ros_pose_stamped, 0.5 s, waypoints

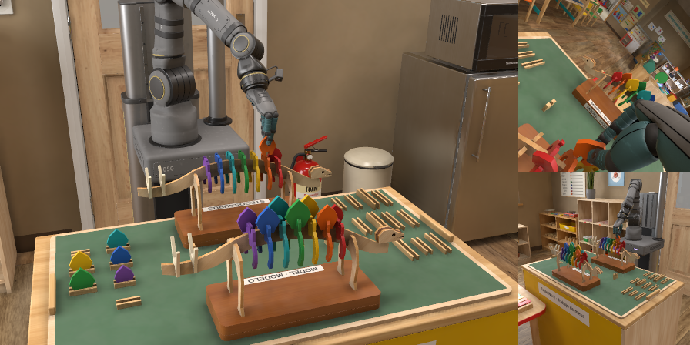R 437 144 229, 1 0 -100, 100 0 1, 0, tips 13 31 104, 14 45 106, 5 37 56. Base. Camera 1560 -263 653, -87 30 -39, 32 95 0
pose: {position: {x: 0.4366, y: 0.1443, z: 0.2294}, orientation: {x: 0.706, y: 0.708, z: 0.002, w: 0.003}}
gripper: {position: 0.0000}
thumb: {thumb_x: 0.0126, thumb_y: 0.0307, thumb_z: 0.1043}
index: {index_x: 0.0137, index_y: 0.0451, index_z: 0.1057}
middle: {middle_x: 0.0055, middle_y: 0.0366, middle_z: 0.0562}
base: {forward: 0.0000, left: 0.0000, turn_left: 0.000}

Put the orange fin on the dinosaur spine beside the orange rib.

pose: {position: {x: 0.4381, y: 0.1439, z: 0.2227}, orientation: {x: 0.722, y: 0.691, z: 0.019, w: 0.016}}
thumb: {thumb_x: 0.0129, thumb_y: 0.0358, thumb_z: 0.1032}
index: {index_x: 0.0147, index_y: 0.0399, index_z: 0.1038}
middle: {middle_x: 0.0055, middle_y: 0.0366, middle_z: 0.0561}
base: {forward: 0.0001, left: -0.0001, turn_left: 0.000}
